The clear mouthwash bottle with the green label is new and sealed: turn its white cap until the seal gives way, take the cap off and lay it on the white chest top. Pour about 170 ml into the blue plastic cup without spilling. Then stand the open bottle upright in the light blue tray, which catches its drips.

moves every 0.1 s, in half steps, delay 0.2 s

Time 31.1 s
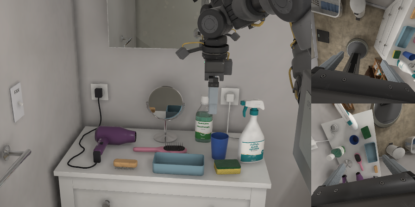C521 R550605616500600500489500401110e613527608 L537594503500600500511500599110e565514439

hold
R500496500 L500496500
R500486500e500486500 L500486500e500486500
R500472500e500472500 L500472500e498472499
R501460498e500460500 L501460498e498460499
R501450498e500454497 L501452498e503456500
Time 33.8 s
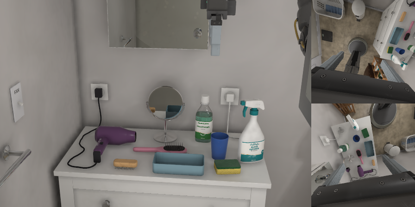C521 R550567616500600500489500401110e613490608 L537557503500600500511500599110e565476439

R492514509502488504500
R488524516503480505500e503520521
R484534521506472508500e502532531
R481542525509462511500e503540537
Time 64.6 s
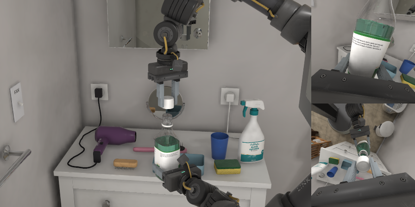C521 R508605537500600499413500450036e546513581 L506658541452504588588500548067e554638421

R516512540500518500500
R520530557500526500500
R525546569500534500500
R525552572501536498500
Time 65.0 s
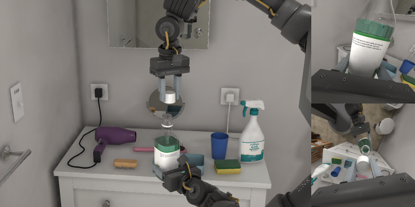C521 R510605543500600499409500459036e549512585 L506658540452504588588500548067e554638421

R525554572501538498500
R526554568500536500500e523550562
R525554566502536501500e526556565
R525552566502538501500e527550555
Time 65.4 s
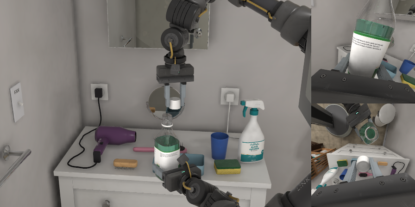C521 R515616558501600499401500485036e552519597 L506658541452504588588500548067e554638421

R525552566500538500500
R523552562500536500500
R522552564500536500500
R523552562500538500500e534554546
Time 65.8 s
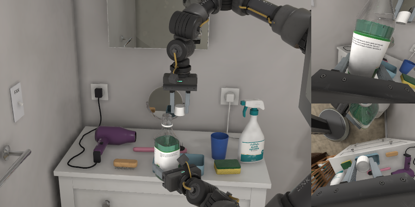C521 R520627572500600499401500512036e558530610 L506658541452504588588500548067e554639421

R523552562502538501500e537558546
R523552562502536501500e535546536
R523552562500536500500
R521550561500538500500e536542529
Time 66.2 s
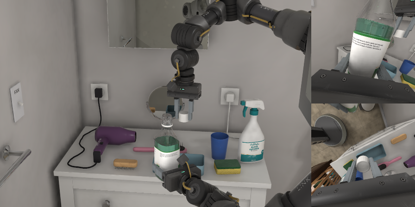C521 R524639585500600500407500538036e565541619 L506658541452504588588500548067e554638421

R521550561501536498500e538550530
R521552561502536501500
R523554562502538501500
R524554563502538501500e538544523
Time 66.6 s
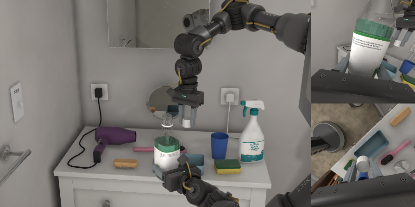C521 R528649598501600500421501561036e573550626 L506658540452504588588500548067e554639421

R523554565500536500500
R523556565500536500500
R523558565502536501500
R523558565502538501500
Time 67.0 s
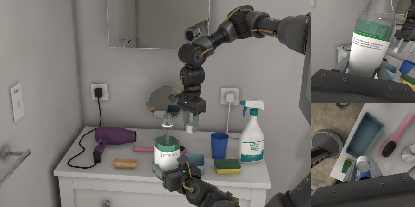C521 R533661612500600500440501580036e581559630 L506658541452504588588500548067e554638421

R525562569500538500500
R525564569500538500500
R526566570502536501500
R525566569502534501500
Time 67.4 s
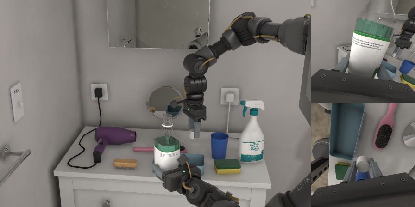C521 R538675626501600500464501593036e585565631 L506658541452504588588500548067e554638421

R521562561502528501500
R516558548502524501500
R509552529502516501500
R505546512
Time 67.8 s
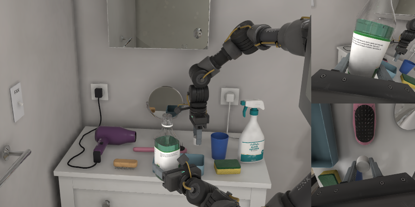C521 R542688640500600500487500599036e586573631 L506658541452504588588500548067e554638421

R503534503
R503524500500500500522
R501512498
hold
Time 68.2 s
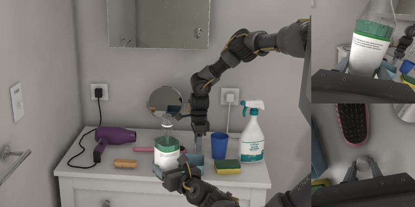C521 R543697643500600500492500600036e583581628 L506658541452504588588500548067e554638421

R500500500
hold
hold
hold
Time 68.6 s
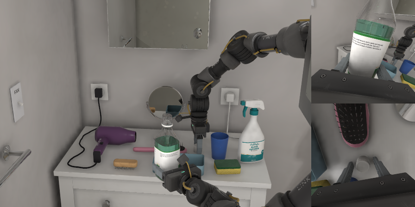C521 R543699643500600500492500600058e582582627 L506658541452504588588500548067e554638421

hold
R501478498
R500456497
R498436496
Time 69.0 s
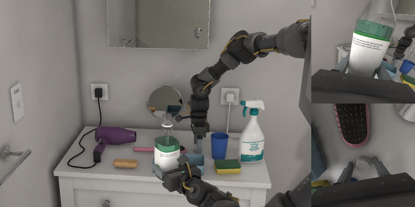C521 R543698643500600500492500600058e582582627 L506658541452504588588500548067e554638421

R498428487499498502500
R493432465497492503500
R487446439496486507540
R478462412495480512540e518476510
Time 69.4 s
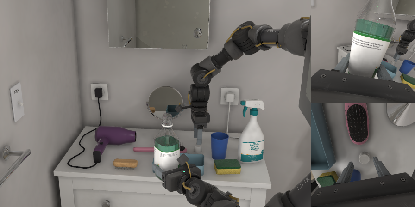C521 R543685641499600500491500600058e587574631 L506658541452504588588500548067e554638421

R474474393493478515540e506482505
R469480386490476518540
R466480383487476521500
R463478384485478527500
